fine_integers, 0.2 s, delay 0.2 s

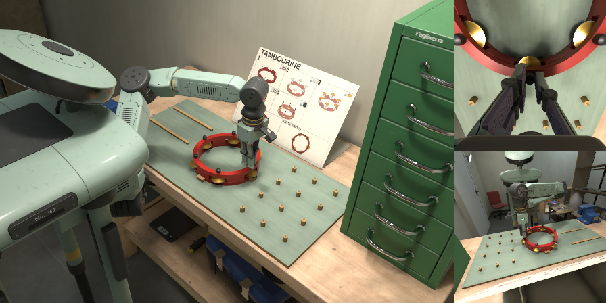R 639 -88 87, 1 0 -100, 100 1 1, 12. Base. Camera -160 -754 929, 57 55 -62, 70 -71 1
63920,-8787,8665,22075,22278,83,1197,0,0,0

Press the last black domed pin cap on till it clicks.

63951,-8791,8082,22072,22276,79,11,-5,1,-1
